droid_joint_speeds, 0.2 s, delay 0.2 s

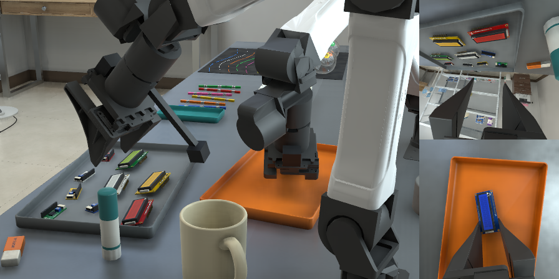R joints 65 39 83 76 106 -43, 267 -39 22, 13 -38 -91, -94 -34 1, 36. L joints 9 -3 119 21 90 1, 444 241 109, 68 -10 -73, 13 99 -1, 60. Camera -25 872 401, 42 -85 -33, -90 -44 -1

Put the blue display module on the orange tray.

[0.00, 0.02, 0.01, -0.03, 0.00, 0.00, 0.67, 0.00, 0.00, 0.00, 0.00, 0.00, 0.00, 0.20]
